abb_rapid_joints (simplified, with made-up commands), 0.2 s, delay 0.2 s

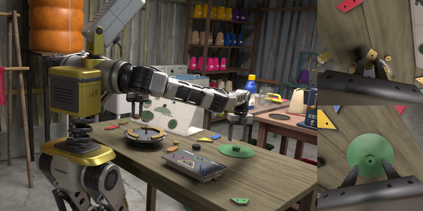R joints 66 51 -62 51 -107 88 -43, 522 -480 66, 0 0 -100, 64 -77 0, 66. L joints 95 18 -103 99 -87 78 -55, 406 23 118, 0 0 -100, 70 -71 0, 25. Torso joints 411. Base. Camera -916 -807 534, 86 46 -22, 48 -87 6
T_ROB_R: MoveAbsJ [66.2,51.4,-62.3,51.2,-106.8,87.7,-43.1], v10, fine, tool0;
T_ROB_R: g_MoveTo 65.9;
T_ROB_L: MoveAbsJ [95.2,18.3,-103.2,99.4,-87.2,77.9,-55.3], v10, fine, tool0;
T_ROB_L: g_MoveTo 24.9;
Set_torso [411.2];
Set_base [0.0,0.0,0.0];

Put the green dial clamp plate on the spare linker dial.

T_ROB_R: MoveAbsJ [66.1,51.5,-62.3,51.3,-106.7,87.6,-43.5], v10, fine, tool0;
T_ROB_L: MoveAbsJ [95.9,17.6,-103.1,100.8,-86.5,78.0,-53.4], v30, fine, tool0;
T_ROB_L: g_MoveTo 0.4;
Set_base [-0.1,0.0,0.0];
